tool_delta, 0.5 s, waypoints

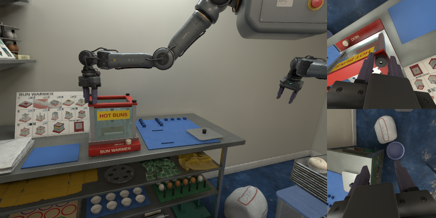R 720 163 1019, 5 94 34, 60 24 -76, 56. L -360 197 880, 0 100 1, -96 0 29, 34. Base. Camera 482, 1 25 97, 100 -5 0

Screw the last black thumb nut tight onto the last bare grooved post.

R500500500 L500500500499501405485 B500500500
